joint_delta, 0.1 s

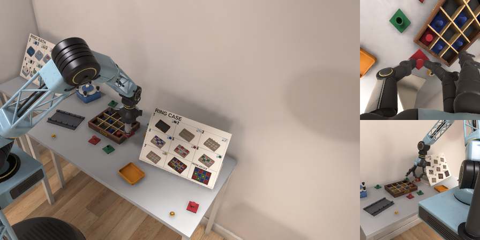R joints 51 40 42 113 -31 36 -26, 650 -153 913, 7 12 -99, 81 57 13, 16, tips 0 -21 176, 30 100 174, 0 19 178, -30 102 174. Torso joints 508. Camera -210 -905 1987, 67 35 -65, 54 -83 11

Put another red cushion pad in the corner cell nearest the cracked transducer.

R435515500452456518517486t500510497i500498501m500486495r500500499 T501
